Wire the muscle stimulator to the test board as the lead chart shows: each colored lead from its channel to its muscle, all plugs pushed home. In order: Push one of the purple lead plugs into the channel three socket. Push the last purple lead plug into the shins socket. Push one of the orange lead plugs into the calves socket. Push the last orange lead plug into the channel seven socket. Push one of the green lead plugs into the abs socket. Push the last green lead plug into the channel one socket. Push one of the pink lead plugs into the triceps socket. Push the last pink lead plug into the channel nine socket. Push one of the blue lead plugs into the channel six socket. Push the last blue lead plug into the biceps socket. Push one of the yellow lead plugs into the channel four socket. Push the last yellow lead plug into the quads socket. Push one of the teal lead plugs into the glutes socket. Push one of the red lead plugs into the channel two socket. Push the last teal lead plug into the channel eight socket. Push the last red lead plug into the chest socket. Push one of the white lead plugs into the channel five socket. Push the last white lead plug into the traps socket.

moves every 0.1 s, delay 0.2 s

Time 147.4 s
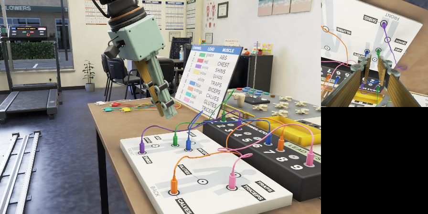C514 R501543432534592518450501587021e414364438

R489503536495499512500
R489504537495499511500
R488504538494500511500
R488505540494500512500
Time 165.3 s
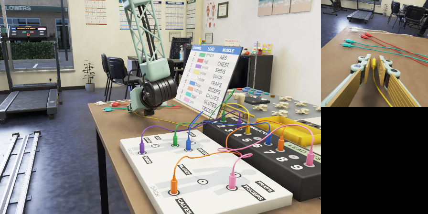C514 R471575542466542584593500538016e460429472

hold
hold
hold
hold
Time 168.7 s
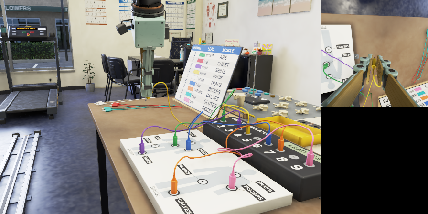C514 R489537461499594534476467591012e418365449

R504504463495488484500
R505508464495488484500
R504512467495489486500
R503514471496490487500
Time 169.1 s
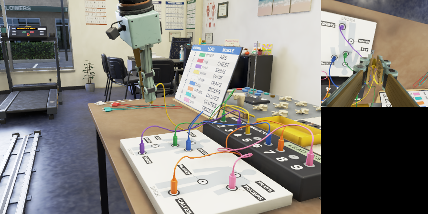C514 R491539446514594529455480587012e413363441

R502518476496491488500
R502524480497492489500
R501529485497493491500
R500530491498496494500
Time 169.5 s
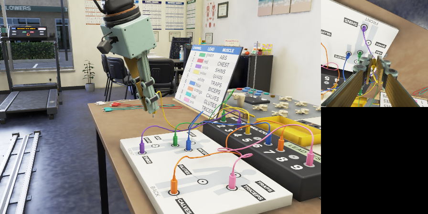C514 R492545435527592528440494579012e414367433

R500528497499499497500
R500521500
R500514500499500499500
hold
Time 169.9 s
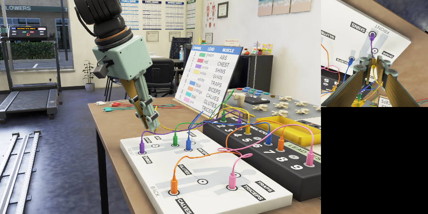C514 R492557431532591528435499576012e419374428

R500502501
hold
hold
hold
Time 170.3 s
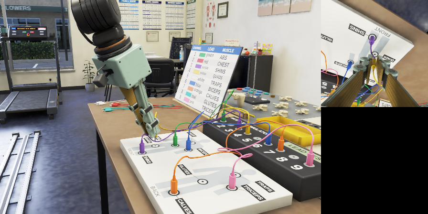C514 R492559431533591527435500576012e420375428

R500503500
R501506500
R501508500
R500507500
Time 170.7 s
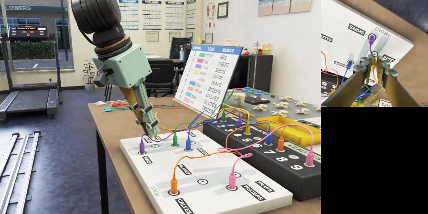C514 R492560431532591527435500576012e421376428

R500506500
R500505500
R500505500
R500505500
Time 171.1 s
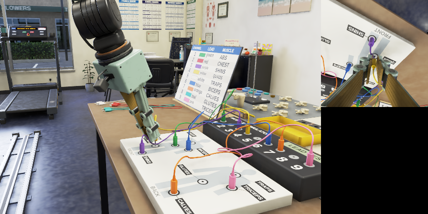C514 R493563431532591527435500576012e422378427

hold
hold
hold
hold
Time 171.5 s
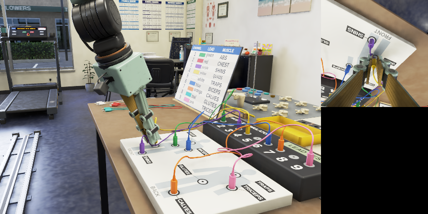C514 R493564431533590527435500576012e423379427

R500504500
R500507500
R500508500
R500507500
R499508500
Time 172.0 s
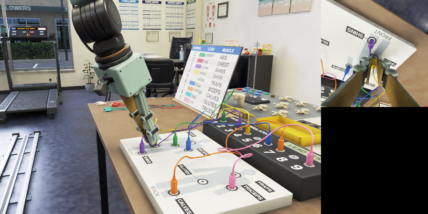C514 R493565431533590527435500576012e423380426

R500509500
hold
R500506500
hold
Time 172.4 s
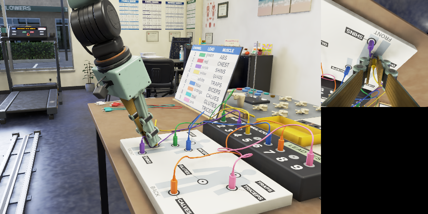C514 R492566431533590528435500576012e424381426

hold
hold
R500503500
R500500500
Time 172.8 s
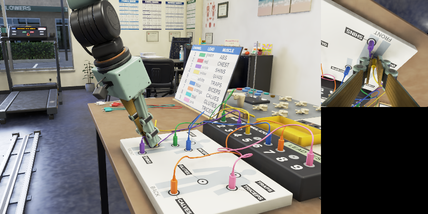C514 R492566431533590528435500576012e424381425

R500494500
R500487500
R500479500
R499474501
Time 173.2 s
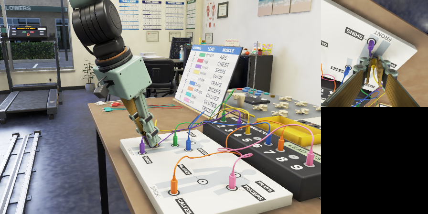C514 R493565431532591527435500576012e423379427

R494477505
R489482510
R484491514
R483500515
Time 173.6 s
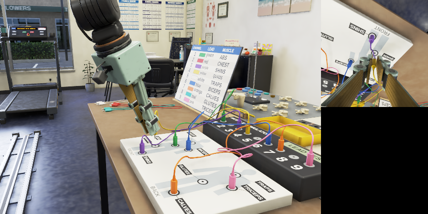C514 R491555432533591527435501576012e417371430

R486511512
R492519507
R501521499
R510516491
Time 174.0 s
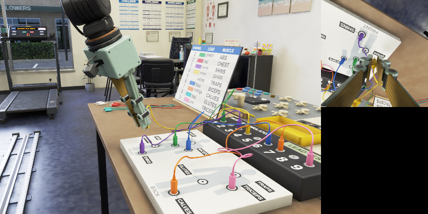C514 R485556438533591527435501576012e418371432

R515507486
R517503485
R514499488
R510499492
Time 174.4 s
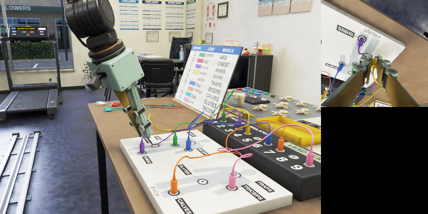C514 R489562434532591528435499576012e421377428

R506500497
R502500499
hold
hold
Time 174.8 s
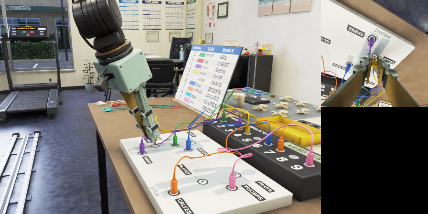C514 R493562431532591528435500576012e422377427

hold
hold
R499501500
R499503500
R500504500
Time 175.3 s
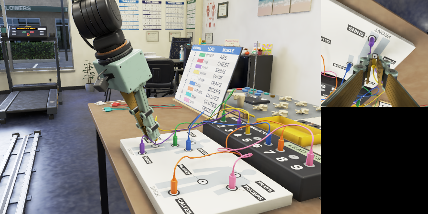C514 R493562431533591527435500576012e422377427

R500504500
R500504500
R500503500
hold
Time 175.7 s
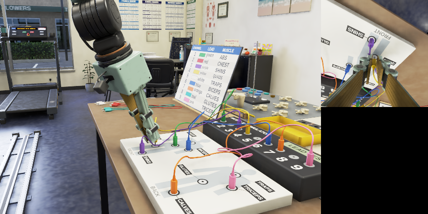C514 R492564431533590527435500576012e423379427

hold
R500504500
R500507500
R499508500
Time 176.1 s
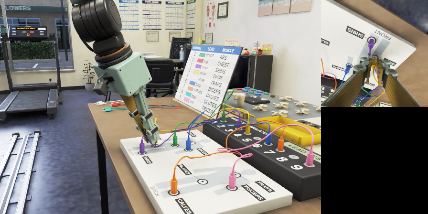C514 R492564431533590527435500576012e423379427

R499507500
R499507500
R499508499
R499508500
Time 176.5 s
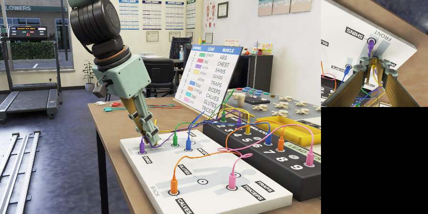C514 R492565431534590528435501576012e423380426

hold
hold
hold
R500501500
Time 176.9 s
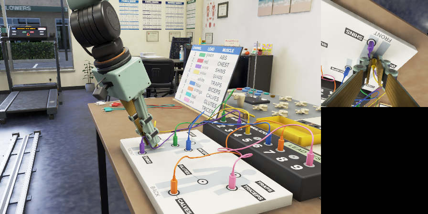C514 R492567431533590528435501576012e424381426

R500498500
hold
hold
hold
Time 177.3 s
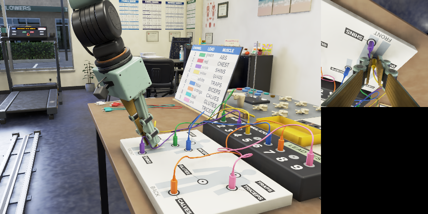C514 R492566431532591527435500576012e424381426

hold
R500500500500500500500
hold
hold
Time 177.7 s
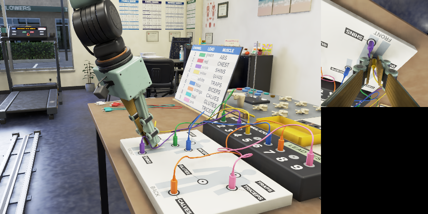C514 R492566431531591527435500576012e424381426

hold
R500500500500500500500
hold
hold
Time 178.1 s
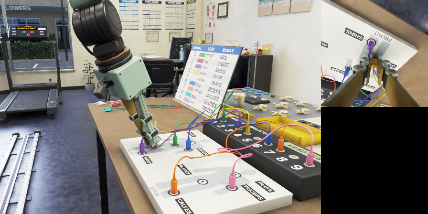C514 R492566431532591527435500576012e424380426

hold
hold
R500500500500500499510
R500499500501499501508
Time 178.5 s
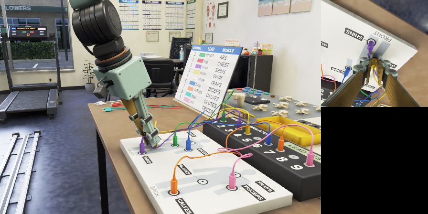C514 R492566431533591526436501577012e424380426

R500498499
hold
R500499500
hold
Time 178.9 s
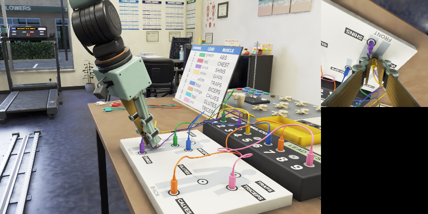C514 R492566431533590527435500576021e424380426

R499496499
R496490497
R492478494
R488466490
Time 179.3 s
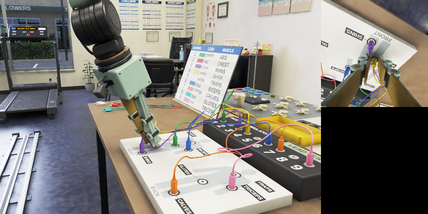C514 R492565431533590527435500576021e422379426

R482458492500500501500
R478457499
R476465516499500503500
R475478534497501507500
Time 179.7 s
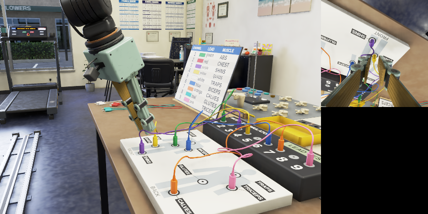C514 R486551428533590527436501577021e411366427

R480490543495501509500
R486498540495501510500
R488501534495501511500
R491502531495501511500
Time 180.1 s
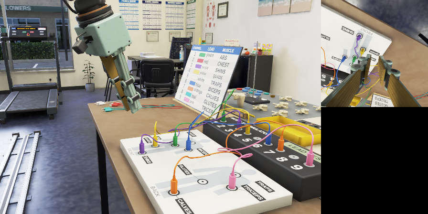C514 R477542441527594522437500578021e406356442

R491503530495501511500
R492504530495501510500
R492504530494501510500
R491504532494501510500
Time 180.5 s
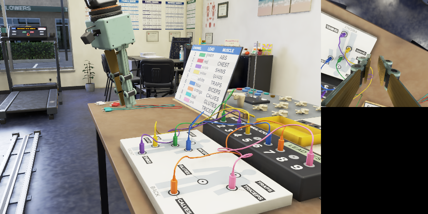C514 R473543453514598515439497579021e409355455

R490504536493502512500
R489505539493502513500
R487505545492502514500
R485506549490503516500
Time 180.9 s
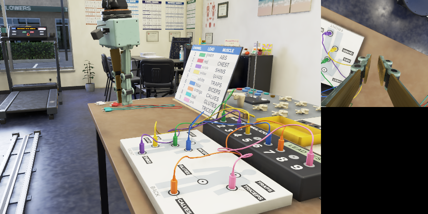C514 R470544467500600506441495581021e413357470

R485507554490503517500
R485508555490503518500
R484508554490503518500
R484509555490503518500
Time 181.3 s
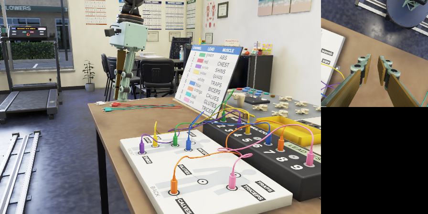C514 R464546487479597492446495584021e421365491

R483510556491503518500
R483509556491503518500
R483510555491504518503
R483511555491504518500
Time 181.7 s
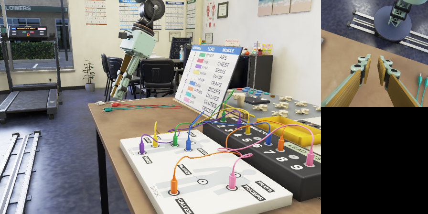C514 R457549509456587479450496587021e430381513

R482512555491504519500
R482513555491504519500
R483515552492504519500
R484516548492505518500
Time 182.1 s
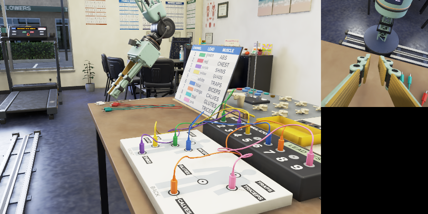C514 R451553532436570469455498589024e438404534

R486518541492505517500
R488519533493504515500
R491518522496503511500
R494515514499503507500
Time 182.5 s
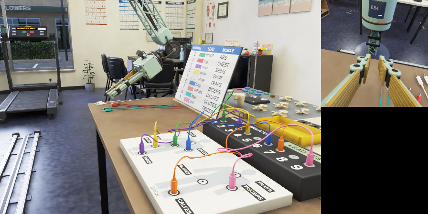C514 R445559550421550464458501591024e444430548

R497510507
hold
hold
hold
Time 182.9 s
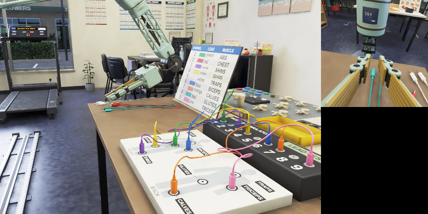C514 R443565555417542463460501592024e445439551

R500505501501501500493
R500509501
R500513500500501500500
R500515500
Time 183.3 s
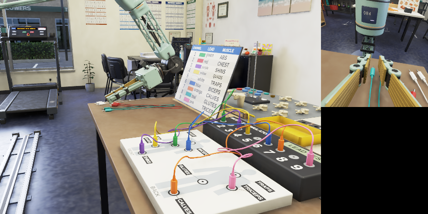C514 R443566555416542465461500592023e446441550

R500516500500501500500
R500515500
R500512500
R500510500
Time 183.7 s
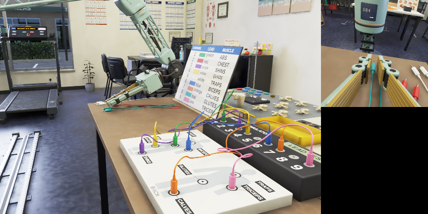C514 R443572555416542466462500593017e447446550

hold
hold
R500500500500500499483
hold
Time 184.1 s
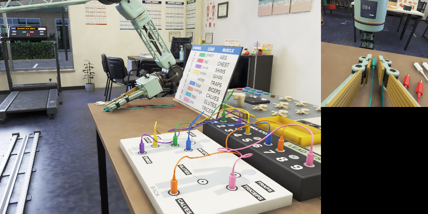C514 R443575555416542466462500593017e448448550

hold
hold
hold
hold
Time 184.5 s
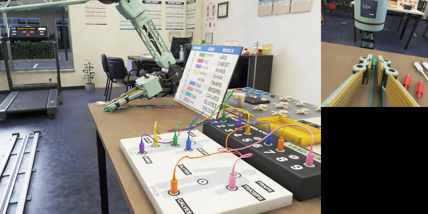C514 R443575555416542466462500593012e447448550

R501492499
R502482497
R503468494501501499500
R504457492501501498500
R506448488502500495500
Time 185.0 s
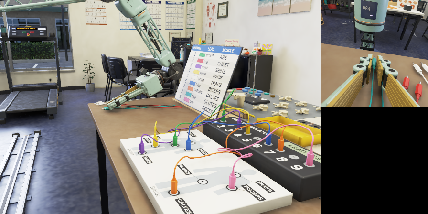C514 R444571554416543466462500593012e447441549

R508446483503500493500
R511449476503500491500
R514452470503500491500
R517459464503499490500
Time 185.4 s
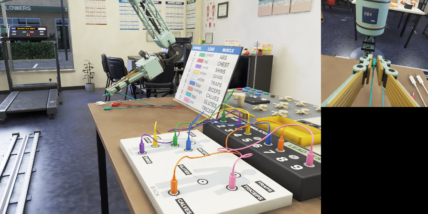C514 R446550549420551469463500593012e441415540

R519468459504499490500
R521477454504499490500
R523484452503500489500
R524490451503500489500
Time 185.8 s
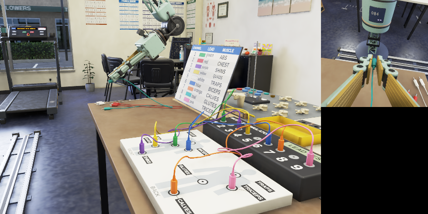C514 R453535533428564473464499593012e436394525

R524494451503499488500
R523496450503499488500
R523496450503499488500
R523496451503499488500
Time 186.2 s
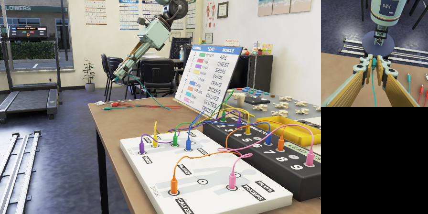C514 R462531513438575477464499593012e433383509

R523497451503499488500
R523497451503499487500
R522498450503499487500
R522497450503500487500
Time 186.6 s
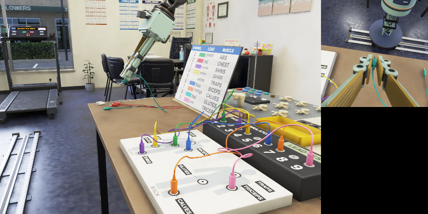C514 R472529493450585482464499593012e429374494

R522498450503500488500
R523497449503500488500
R523498449503499488500
R522498450503500487500
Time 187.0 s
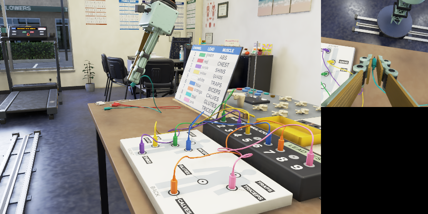C514 R481528472464593487465499594012e425368479

R522499450503500487500
R521499450503500488500
R522499450503500488500
R522499449503500487500
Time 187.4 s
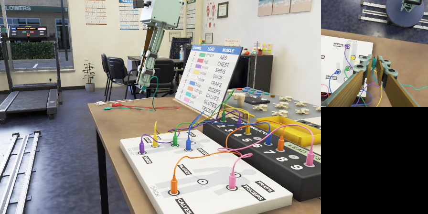C514 R489528452479598493465499594012e420365465

R522499450503500487500
R522500450503500487500
R522500449503500488500
R522500449503501488500
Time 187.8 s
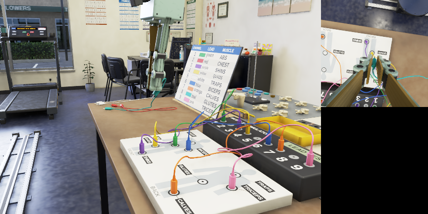C514 R498527431494600499465499594012e417364450

R522501449504501487500
R522502449503501487500
R522505449503500487500
R521511451504500487500
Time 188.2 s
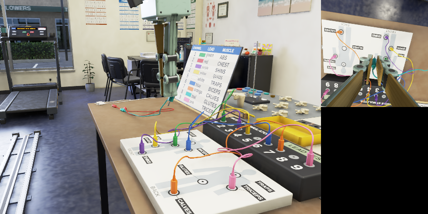C514 R507527411510599505465499594012e415366436

R520518452504501487500
R518528457504501487500
R514538465503501487500
R509545476503501487500
